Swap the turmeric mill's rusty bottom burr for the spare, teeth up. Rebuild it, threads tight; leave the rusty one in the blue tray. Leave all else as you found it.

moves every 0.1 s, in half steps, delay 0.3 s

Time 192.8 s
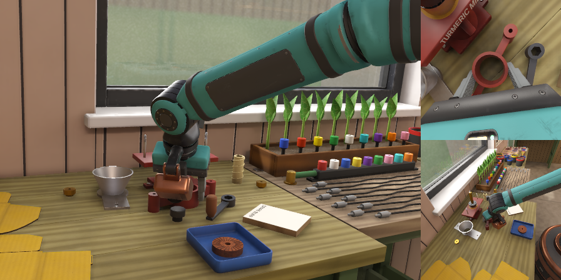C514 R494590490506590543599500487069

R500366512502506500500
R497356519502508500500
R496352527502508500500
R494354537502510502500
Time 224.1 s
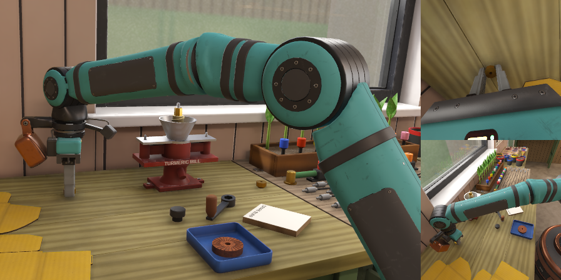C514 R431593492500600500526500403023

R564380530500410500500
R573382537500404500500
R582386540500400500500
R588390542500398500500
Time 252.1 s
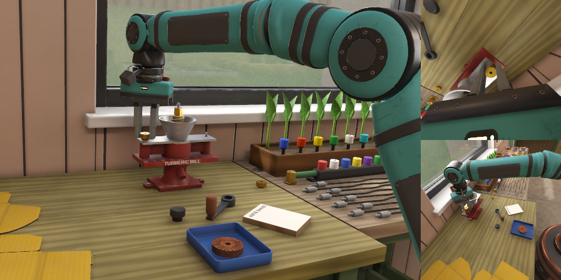C514 R469564511500600500406500535023

hold
hold
R503496498499500498512
hold
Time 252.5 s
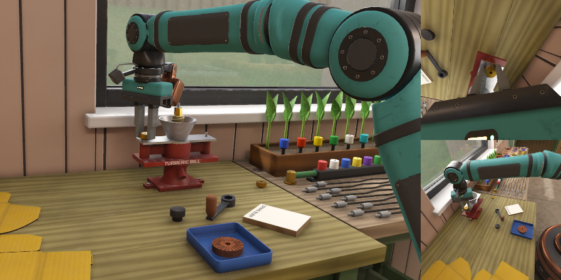C514 R469564511500600500414500552023

hold
R502498499
R502498499500476500500
R502498499501434502500
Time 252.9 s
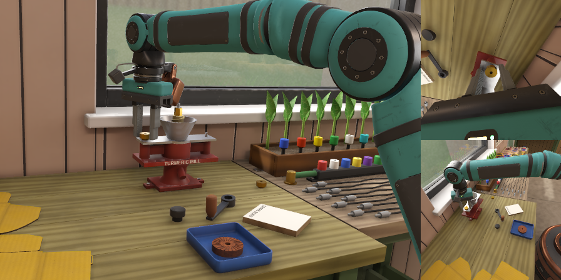C514 R469564511500600500414500552035

R502496499501394502500
R502496499501368502500
R502496499500358500500
R502496500500354500500
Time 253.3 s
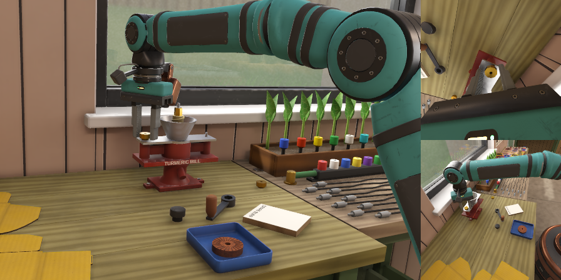C514 R469565511500600500404500529035

R502498498500354500500
R502496499500354500500
R504496497500354500500
R503496500500354500500
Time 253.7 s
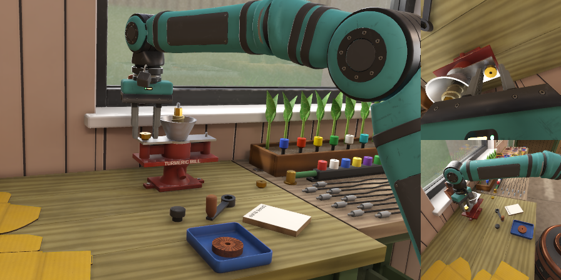C514 R469564511500600500411500454035

R504496499500354500500
R502498499498354501500
R502498499498354501500
R502498500500354500500
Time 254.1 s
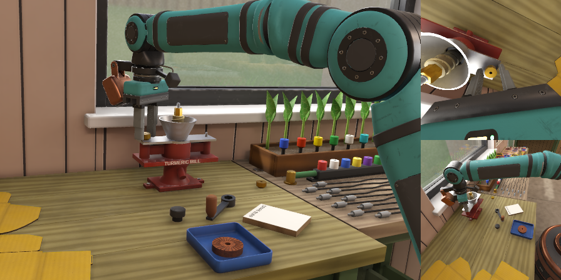C514 R469564511501600500469501405035

R502496498500354502500
R502496499499354502500
R503496499499376502500
R503498500500418500500
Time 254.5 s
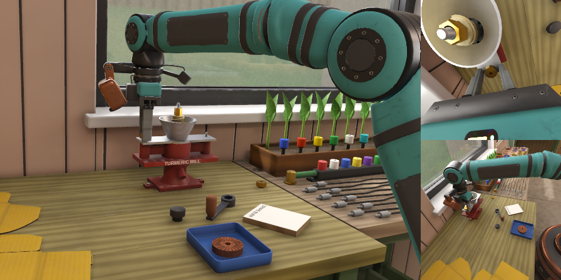C514 R469565511500600500546500411035

hold
hold
hold
hold
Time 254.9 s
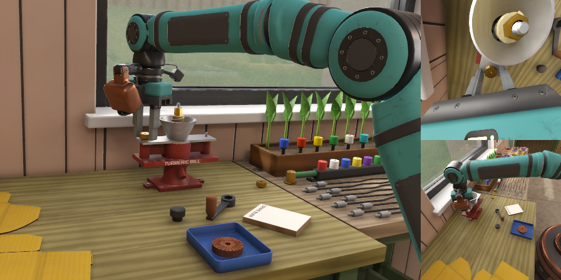C514 R469565511500600500585500447035

R502496499500500500465
hold
hold
hold
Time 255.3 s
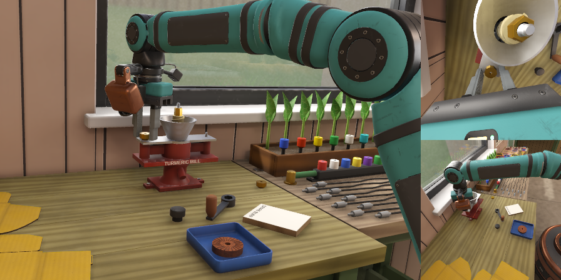C514 R469565511500600500586500448024

R503496498500508500500
R503496498500542500500
R503496498500584500500
R503496498500618500500
R503496497500634500500
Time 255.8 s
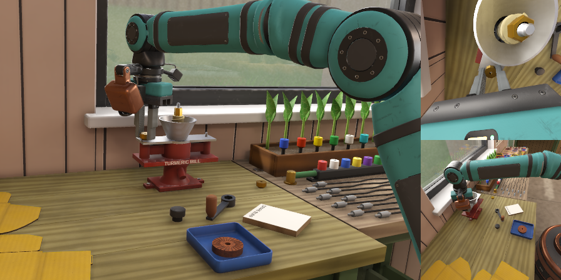C514 R469565511500600500583500445023

R503496500500638500500
R503496499500640500500
R503496499500642500500
R502496498500642500500
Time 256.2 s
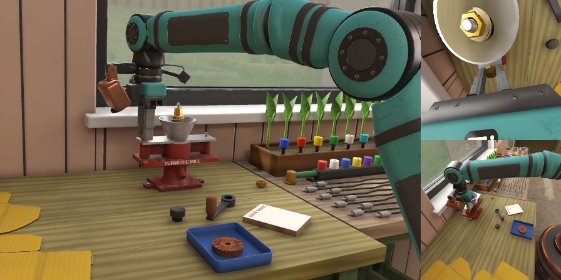C514 R469565511500600500532500405023

R502496498500642500500
R502496500500642500500
R502496499500632500500
R502496499500618500500
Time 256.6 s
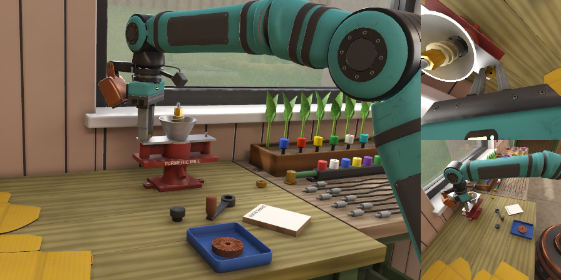C514 R469565511500600500460500408023

R504496499500602500500
R504496498500590500500
R503496499500580500500
R503496499500576500500
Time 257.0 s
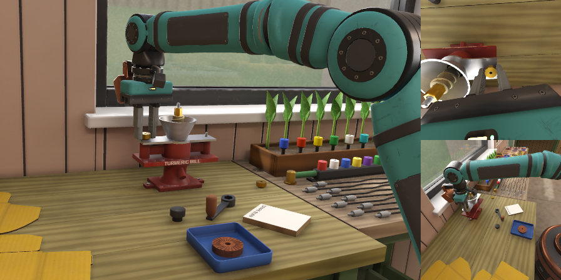C514 R469565511500600500414500450025

R503496499500574500500
R502496498500568500500
R502496498500550500500
hold
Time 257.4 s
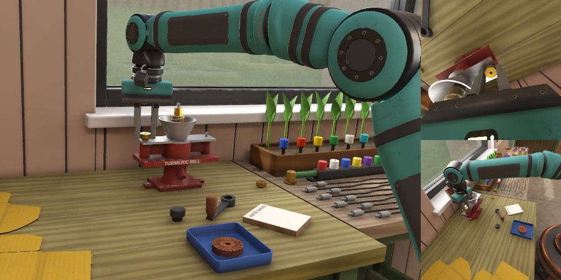C514 R469565511500600500401500490024

hold
hold
hold
hold
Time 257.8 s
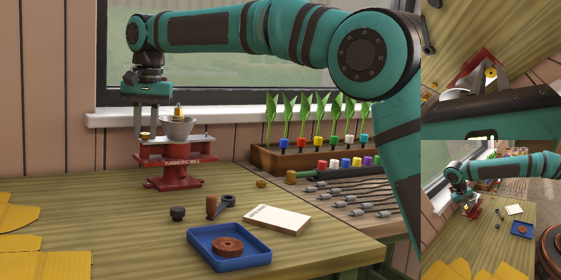C514 R469565511500600500400500508024

R504496500502506500515
hold
hold
R502498498500504500500
R502486498
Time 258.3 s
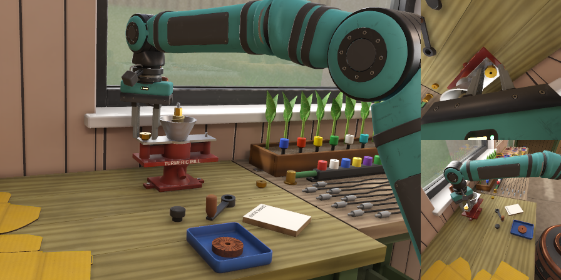C514 R469564511500600500401500510039

R502464498
R502432500500498500500
R504402500
R518384502500490500500
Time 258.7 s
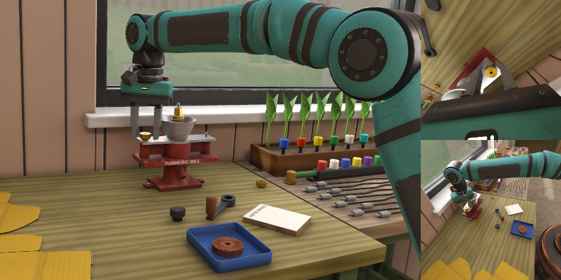C514 R469563511500600500401500512039

R545380507500478500500
R580396514500468500500
R612426519500460500500
R633462524500456500500
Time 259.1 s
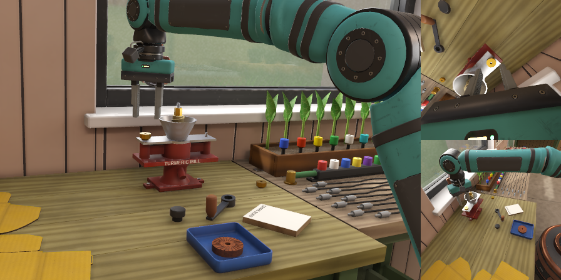C514 R471548512500600500400500508039

R641492525500456500500
R642514526500458500500
R642530527500460500500
R638546526500460500500
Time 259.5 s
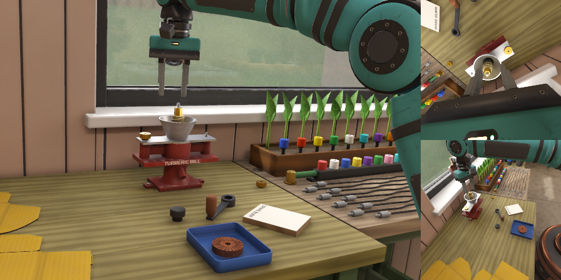C514 R489539515500600500401500485039

R634558525500462500500
R627570522500462500500
R623578521501464498500
R614590519501466498500
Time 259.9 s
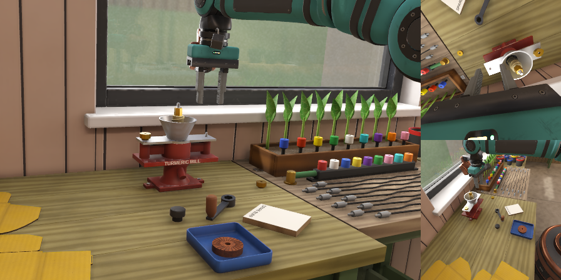C514 R510545520500600500407500464039

R605600519501468498500
R591610517500470500500
R580618514500472500500
R563620511500476500500
